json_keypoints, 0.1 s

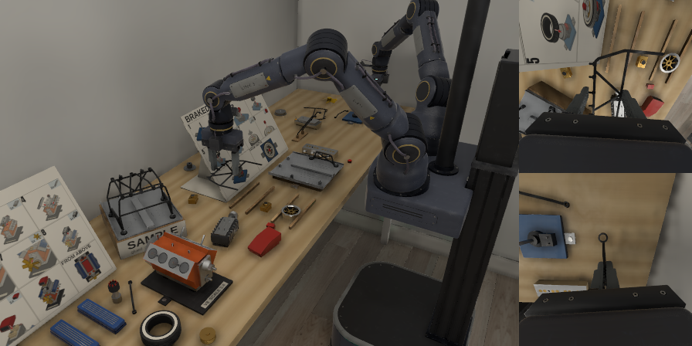R 385 -588 60, 1 0 -100, 12 -99 0, 3. L 502 418 148, -1 0 -100, -99 -12 1, 61. Base. Camera -174 1265 751, 47 -72 -50, -84 -53 -3
{"right": {"points": [383.8, -588.0, 179.5, 383.4, -576.1, 59.6, 386.3, -599.2, 59.5]}, "left": {"points": [503.0, 418.1, 268.0, 462.0, 413.7, 148.3, 542.6, 423.0, 147.8]}, "base": [0.0, 0.0, 0.000]}

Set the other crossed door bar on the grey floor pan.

{"right": {"points": [383.6, -575.7, 230.6, 383.2, -565.2, 110.7, 385.7, -585.2, 110.6]}, "left": {"points": [502.9, 418.3, 268.1, 466.9, 414.4, 148.3, 537.5, 422.5, 147.9]}, "base": [0.1, 0.2, 0.000]}
